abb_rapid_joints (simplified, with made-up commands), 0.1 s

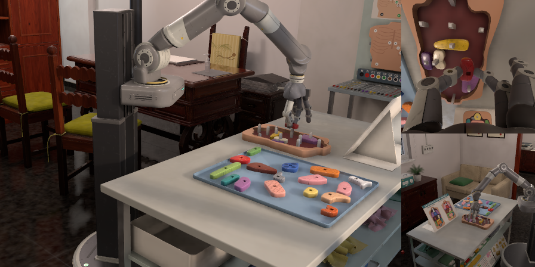R joints 10 48 36 92 -50 59 -41, 639 151 906, 1 0 -100, 45 89 0, 23, tips 0 -24 176, 30 97 176, 0 22 177, -30 95 176. Torso joints 783. Base. Camera 596 -1759 1450, -17 93 -31, 98 19 4
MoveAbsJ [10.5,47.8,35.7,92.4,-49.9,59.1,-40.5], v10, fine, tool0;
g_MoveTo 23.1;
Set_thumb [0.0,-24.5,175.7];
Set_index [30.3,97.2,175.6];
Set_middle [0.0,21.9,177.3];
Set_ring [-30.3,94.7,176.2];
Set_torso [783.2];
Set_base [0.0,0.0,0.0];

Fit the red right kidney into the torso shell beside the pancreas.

MoveAbsJ [10.2,47.8,35.4,92.6,-49.7,58.8,-39.3], v20, fine, tool0;
g_MoveTo 8.5;
Set_thumb [0.0,-11.8,171.4];
Set_index [30.3,97.4,175.6];
Set_middle [0.0,2.3,170.1];
Set_ring [-30.3,94.4,176.3];
